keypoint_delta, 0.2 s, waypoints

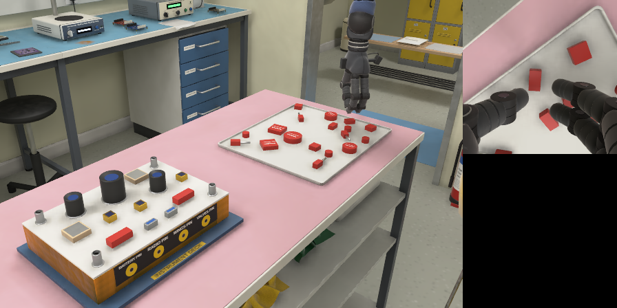R 385 542 1387, 0 100 -2, 18 -2 -98, 25, tips 0 -24 177, 15 23 178, -15 23 178. Base. Camera 616, 0 46 89, 100 0 0

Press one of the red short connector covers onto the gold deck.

R505515506501500497498501506t500500500i500500500m500500499 B500500500
